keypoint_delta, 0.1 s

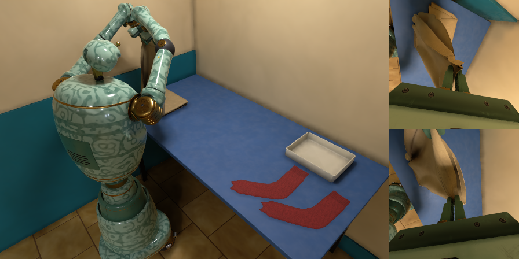R -222 508 1471, 30 91 29, 68 -42 60, 5. L -308 514 1570, 39 90 20, 65 -42 63, 8. Base. Camera 1778, -2 61 80, 100 4 0

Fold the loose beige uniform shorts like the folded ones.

R480479487517494505509497499 L481485488508495497515493503 B500500500
